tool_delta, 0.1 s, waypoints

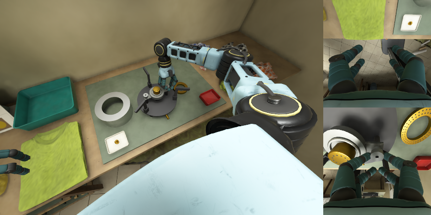R 42 532 457, 15 95 -27, 87 0 49, 23, tips 19 -19 130, 19 20 130, -19 11 128, -19 -9 128. L -407 352 12, 2 100 1, 89 -3 46, 62, tips 19 39 131, 19 -39 131, -19 -39 131, -19 39 131. Base. Head -34 59. Camera 665, 0 86 51, 100 0 0

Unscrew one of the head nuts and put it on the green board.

R501505500491500465484t500520491i500471487m500483491r500518491 L500500500500500500501t500500500i500500500m500500500r500500500 B500500500 E501497
